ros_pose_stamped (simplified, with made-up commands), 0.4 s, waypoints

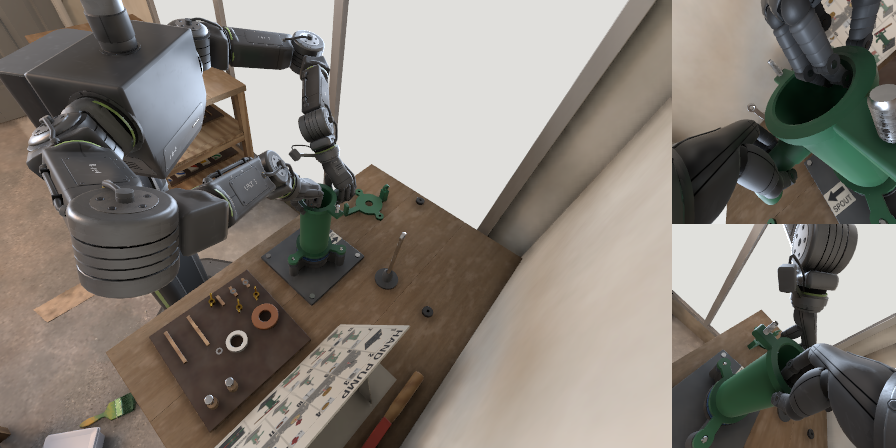R 422 -62 258, 9 -2 -100, 58 81 3, 1, tips 13 32 103, 20 45 105, 6 45 105, -9 36 47, -18 35 43. L 486 32 209, 0 0 -100, -81 59 0, 1, tips 14 -31 102, 17 -47 104, 4 -43 104, -11 -55 102, -24 -57 92. Base. Camera 527 -575 839, -3 64 -77, 99 14 7
right_pose: {position: {x: 0.4224, y: -0.0622, z: 0.2578}, orientation: {x: 0.306, y: 0.951, z: 0.003, w: 0.046}}
right_gripper: {position: 0.0008}
right_thumb: {thumb_x: 0.0127, thumb_y: 0.0317, thumb_z: 0.1033}
right_index: {index_x: 0.0200, index_y: 0.0450, index_z: 0.1050}
right_middle: {middle_x: 0.0060, middle_y: 0.0452, middle_z: 0.1047}
right_ring: {ring_x: -0.0089, ring_y: 0.0358, ring_z: 0.0470}
right_little: {little_x: -0.0184, little_y: 0.0355, little_z: 0.0425}
left_pose: {position: {x: 0.4860, y: 0.0324, z: 0.2090}, orientation: {x: -0.454, y: 0.891, z: 0.002, w: 0.000}}
left_gripper: {position: 0.0014}
left_thumb: {thumb_x: 0.0136, thumb_y: -0.0313, thumb_z: 0.1024}
left_index: {index_x: 0.0174, index_y: -0.0474, index_z: 0.1044}
left_middle: {middle_x: 0.0039, middle_y: -0.0431, middle_z: 0.1039}
left_ring: {ring_x: -0.0105, ring_y: -0.0545, ring_z: 0.1023}
left_little: {little_x: -0.0237, little_y: -0.0572, little_z: 0.0922}
base: {forward: 0.0000, left: 0.0000, turn_left: 0.000}

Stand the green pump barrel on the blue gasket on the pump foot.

right_pose: {position: {x: 0.4198, y: -0.0628, z: 0.2465}, orientation: {x: 0.305, y: 0.951, z: -0.002, w: 0.045}}
right_gripper: {position: 0.0000}
right_thumb: {thumb_x: 0.0145, thumb_y: 0.0642, thumb_z: 0.0850}
right_index: {index_x: 0.0149, index_y: 0.0255, index_z: 0.0945}
right_middle: {middle_x: 0.0032, middle_y: 0.0277, middle_z: 0.0939}
right_ring: {ring_x: -0.0086, ring_y: 0.0359, ring_z: 0.0472}
right_little: {little_x: -0.0178, little_y: 0.0348, little_z: 0.0432}
left_pose: {position: {x: 0.4838, y: 0.0327, z: 0.2001}, orientation: {x: -0.454, y: 0.891, z: 0.002, w: 0.001}}
left_gripper: {position: 0.0000}
left_thumb: {thumb_x: 0.0180, thumb_y: -0.0649, thumb_z: 0.0826}
left_index: {index_x: 0.0161, index_y: -0.0258, index_z: 0.0944}
left_middle: {middle_x: 0.0044, middle_y: -0.0356, middle_z: 0.0994}
left_ring: {ring_x: -0.0096, ring_y: -0.0494, ring_z: 0.1001}
left_little: {little_x: -0.0224, little_y: -0.0548, little_z: 0.0915}
